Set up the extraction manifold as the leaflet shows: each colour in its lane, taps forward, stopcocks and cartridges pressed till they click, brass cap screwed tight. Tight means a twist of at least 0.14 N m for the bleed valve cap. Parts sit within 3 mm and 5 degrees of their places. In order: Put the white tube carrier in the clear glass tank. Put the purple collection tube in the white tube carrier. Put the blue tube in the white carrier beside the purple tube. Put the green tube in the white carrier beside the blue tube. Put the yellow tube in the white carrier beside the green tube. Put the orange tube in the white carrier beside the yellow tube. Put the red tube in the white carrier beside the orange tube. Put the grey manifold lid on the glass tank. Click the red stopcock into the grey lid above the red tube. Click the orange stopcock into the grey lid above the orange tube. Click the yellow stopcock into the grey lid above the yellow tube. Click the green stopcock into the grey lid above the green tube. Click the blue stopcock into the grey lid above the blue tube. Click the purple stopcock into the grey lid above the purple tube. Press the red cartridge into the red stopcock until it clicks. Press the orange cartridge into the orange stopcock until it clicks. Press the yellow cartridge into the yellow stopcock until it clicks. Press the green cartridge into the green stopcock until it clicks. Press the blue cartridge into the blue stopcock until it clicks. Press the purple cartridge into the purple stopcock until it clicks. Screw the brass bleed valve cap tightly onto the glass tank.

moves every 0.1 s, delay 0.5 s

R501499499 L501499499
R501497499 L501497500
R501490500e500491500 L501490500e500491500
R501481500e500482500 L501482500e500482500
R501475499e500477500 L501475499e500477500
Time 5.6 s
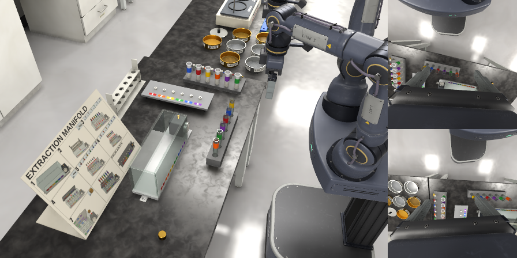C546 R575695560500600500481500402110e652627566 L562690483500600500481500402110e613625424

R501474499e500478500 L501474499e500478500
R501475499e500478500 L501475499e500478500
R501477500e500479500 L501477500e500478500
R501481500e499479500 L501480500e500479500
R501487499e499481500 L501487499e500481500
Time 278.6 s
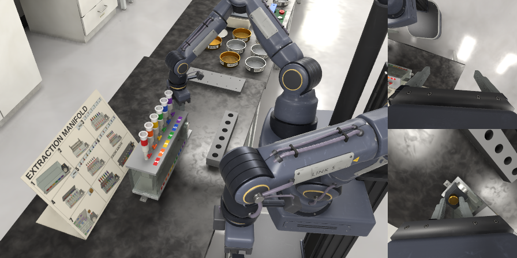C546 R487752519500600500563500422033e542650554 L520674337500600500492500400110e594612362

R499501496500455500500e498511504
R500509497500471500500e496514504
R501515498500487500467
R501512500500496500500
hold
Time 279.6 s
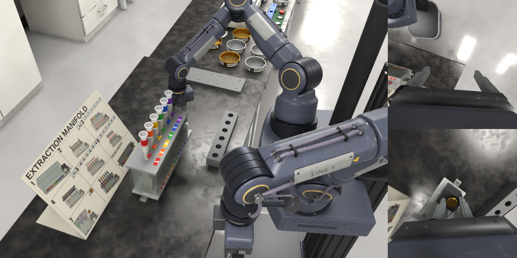C546 R486756518500600500592500538027e542660559 L520674337500600500492500400110e594612362

R501499500500538500500e499494496
R501499501500548500500
R501499501500550500500
R501499501501549500500e497492494
R501499501501549500500
R501499501500549500500
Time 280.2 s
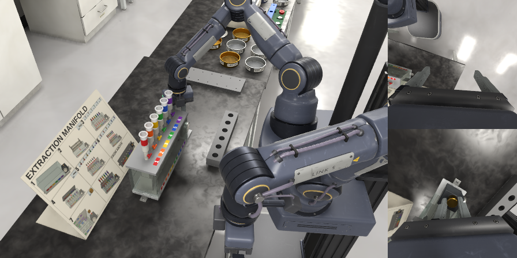C546 R486756518500600500599500511026e541659558 L520674337500600500492500400110e595612362

R501499501500549500500e498491493
R501499501500549500500
R501499501500550500500
R501499501500549500500e497492492
R501499501500550500500
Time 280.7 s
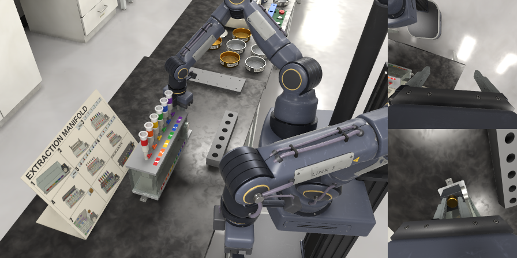C546 R486756518500600500570500429026e540654555 L520674337500600500492500400110e594612362

R502499501500550500500
R502499501500548500500e497492492
R502499501500549500500
R502499501500549500500
R502499501500550499500e497493490
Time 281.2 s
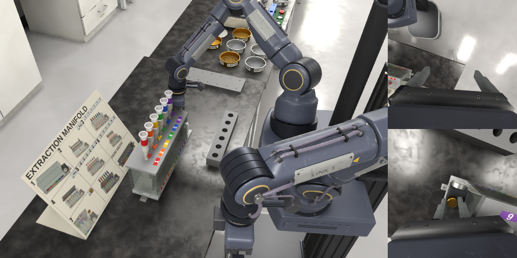C546 R486757518500600500487500401026e539649550 L520674337500600500492500400110e594612362

R501499500500546500500
R501499501500529500500
R501499501500511500500
hold
hold
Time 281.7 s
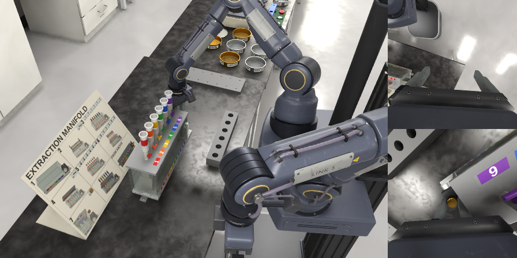C546 R486757518500600500414500448026e537645545 L520675337500600500492500400110e595612362

R502499501500500500510
R502499501500500500506
hold
hold
hold
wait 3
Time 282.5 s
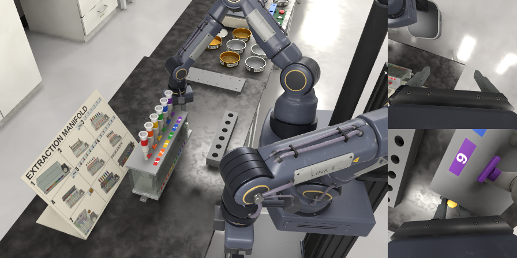C546 R486757518500600500404500473026e537643544 L520674337500600500492500400110e595612362

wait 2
R500495499500498500500
R500486500500494500500
R501484501500483500500
R502490503500466500500e508502510
R502497503500453500500e505509513
R502500502500447500500
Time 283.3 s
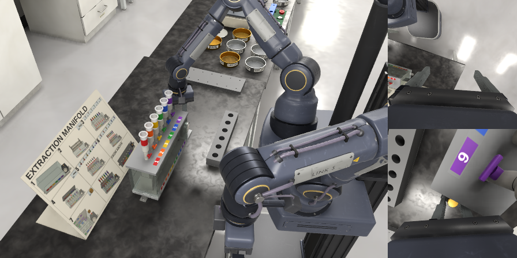C546 R487756518500600500404500472032e537643544 L520674337500600500492500400110e594612362

R501500501500445500500
R501500500500445500500e503511511
R501499500500444500500
R501499500500445500500e503512511
R500499500500444500500
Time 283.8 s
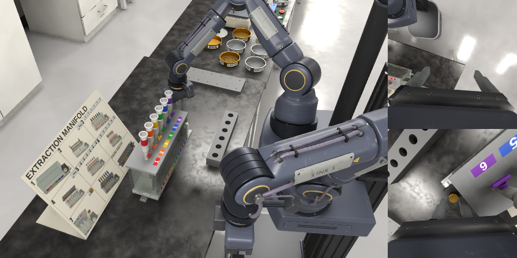C546 R487752519500600500433500426032e540644548 L520674337500600500492500400110e594612362

R500500500500444500500
R501500500500445501500e502511509
R501500500500445501500
R501499500500444500500
R501499500500444500500e502512508
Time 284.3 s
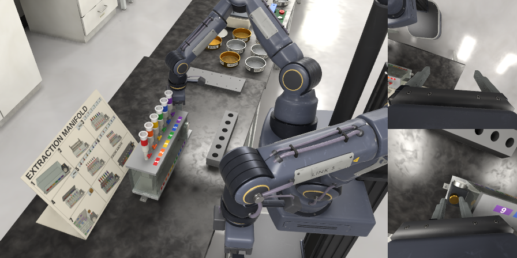C546 R487752519500600500527500404032e542650553 L520674337500600500492500400110e594612362

R501500499500447500500
R500500497500450500500
R499505496500461500500
R500513497500479500500e495514503
R501514499500492501468
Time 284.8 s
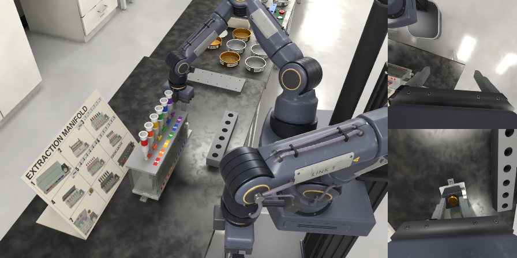C546 R487752519500600500596500473032e543655558 L520674337500600500492500400110e594612362

R501507500
hold
hold
hold
hold
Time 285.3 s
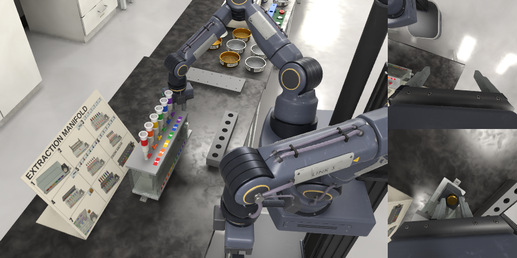C546 R486756518500600500593500538032e542661560 L520674337500600500492500400110e594612362

R501500500500512500500
R501500500500533500500
R501500501500548500500e498493495
R501500501500553500500
R501500501500553500500e498493495
R501500501500554500500
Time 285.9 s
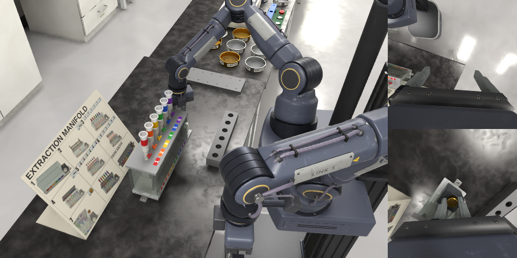C546 R486756518500600500593501537026e542661559 L520674337500600500492500400110e594612362

R501500501500554500500
R501500501500554500500e497491493
R501500501500552500500
R501500501500553500500
R501500501500553500500e497492492
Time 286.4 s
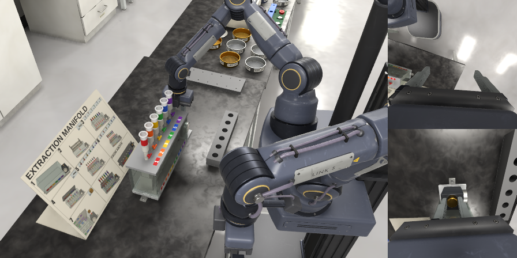C546 R486757518499600500588501453026e541656556 L520674337500600500492500400110e594612362

R502500501500554500500
R502500501500542500500
R501500501500522500500
hold
hold
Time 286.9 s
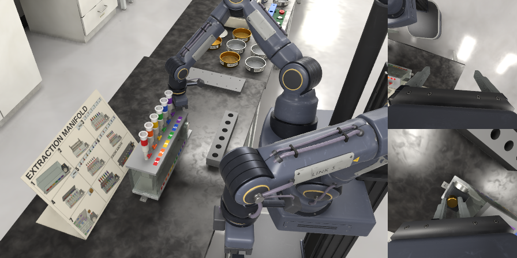C546 R486757518500600500510500401026e539651552 L520675337500600500492500400110e594612362

R501500501500513500500
R502500501500526500500e499498497
R502500501500532500500
R501500501500531500500
R501500501500521500500
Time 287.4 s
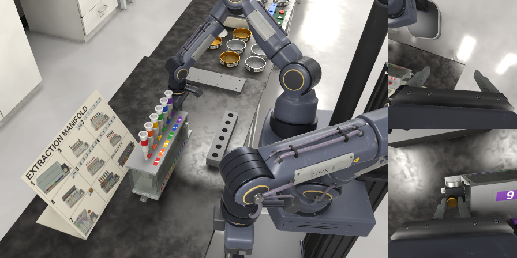C546 R486757518500600501463500407026e538649550 L520674337500600500492500400110e594612362

hold
hold
hold
R501499501500512500500
R501500501500525500500
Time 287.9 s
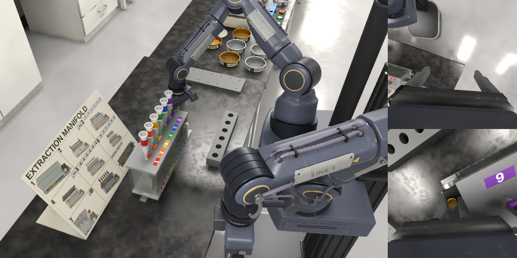C546 R486757518500600500427500432026e538647548 L520674337500600500492500400110e594612362

R501500501500530500500e498496495
R502499500500528500500
R502499500500519500500
hold
hold
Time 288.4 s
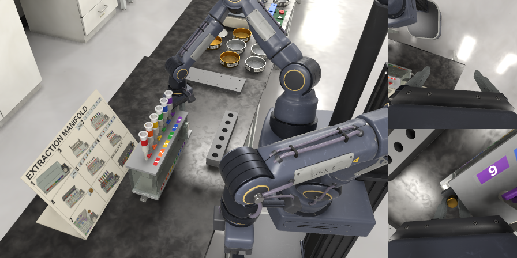C546 R486757518500600500418500443026e537646546 L520674337500600500492500400110e594612362

R501499501500501500510
R501499501500501500508
hold
hold
R501499500
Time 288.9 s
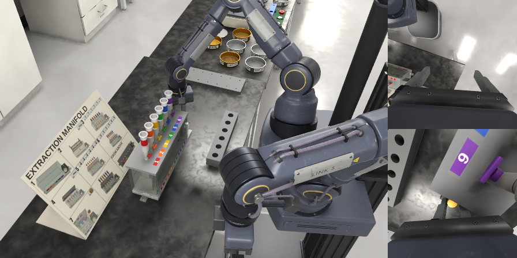C546 R486757518500600500404500471026e537644545 L520674337500600500492500400110e595612362

hold
hold
hold
hold
R501488500
R501476500
